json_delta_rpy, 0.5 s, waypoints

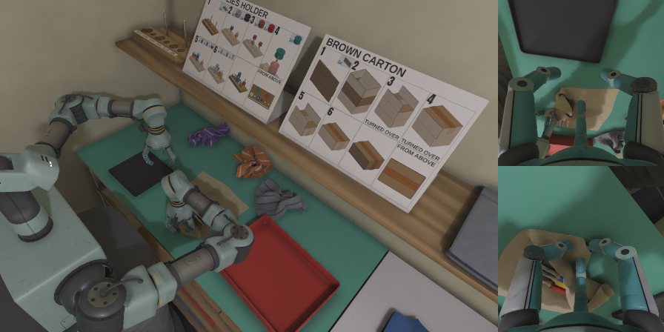R 399 29 15, 0 0 -100, -16 99 0, 30, tips 0 -23 147, 20 12 147, -20 11 147. L 497 277 120, 0 0 -100, 76 65 0, 70, tips 0 42 147, 37 -21 147, -37 -21 146. Base. Camera 47 -579 1043, 53 46 -71, 70 -71 6

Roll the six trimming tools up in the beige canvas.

{"right": {"position": {"x": 8.6, "y": -3.3, "z": -1.1}, "grip": 0.23, "thumb": {"thumb_x": 0.0, "thumb_y": -2.3, "thumb_z": 0.8}, "index": {"index_x": -0.2, "index_y": 0.0, "index_z": 0.0}, "middle": {"middle_x": -1.4, "middle_y": 0.8, "middle_z": 0.6}}, "left": {"position": {"x": 0.1, "y": 0.0, "z": 0.0}, "thumb": {"thumb_x": 0.0, "thumb_y": -0.5, "thumb_z": 0.0}, "index": {"index_x": 0.4, "index_y": -0.1, "index_z": 0.0}, "middle": {"middle_x": -0.5, "middle_y": -0.2, "middle_z": 0.1}}, "base": {"forward": 0.1, "left": 0.1, "turn_left": 0.0}}
